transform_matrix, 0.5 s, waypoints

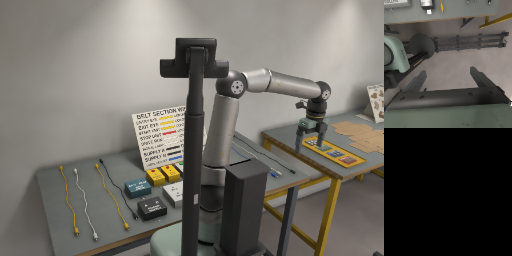R 9 -425 330, 0 0 -100, 0 -100 0, 110. Base. Camera -744 556 882, 79 -47 -39, -50 -87 3
matrix: 1.000 0.001 0.000 0.009 0.001 -1.000 -0.001 -0.425 0.000 0.001 -1.000 0.330; gripper: 0.110
base: 0.000 0.000 0.000

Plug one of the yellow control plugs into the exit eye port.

base: 0.000 0.018 0.000
